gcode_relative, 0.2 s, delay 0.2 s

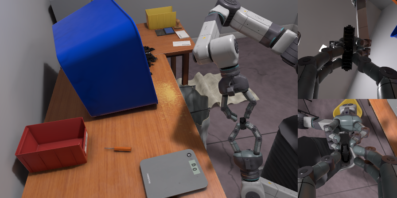R 459 -46 955, -19 40 -90, 86 -36 -35, 21, tips 0 -20 146, 12 18 146, -12 19 147. L 456 -15 927, 1 -59 81, 87 -40 -30, 12, tips 0 15 145, 12 -14 146, -12 -14 146. Camera 806 457 1512, -6 -76 -64, -99 15 -8

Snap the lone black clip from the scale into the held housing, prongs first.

T1 G91 G1 X4.0 Y-1.3 Z-2.8 A-0.3 B-0.2 C0.0 S21.4
T2 G91 G1 X0.0 Y0.0 Z0.0 A0.0 B0.0 C0.0 S0.3
